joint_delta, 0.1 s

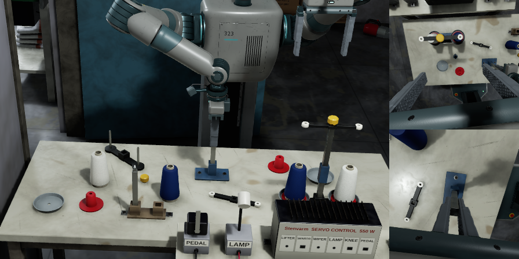R joints 120 30 -126 122 -76 61 -5, 499 -144 142, -1 0 -100, -100 10 1, 15. L joints 130 12 -102 49 -58 113 -140, 657 123 538, 0 0 -100, 0 -100 0, 128. Torso joints 588. Base. Camera 2170 -398 1169, -86 10 -50, 9 100 4

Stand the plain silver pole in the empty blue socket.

R494496496500490496507485 B500500500
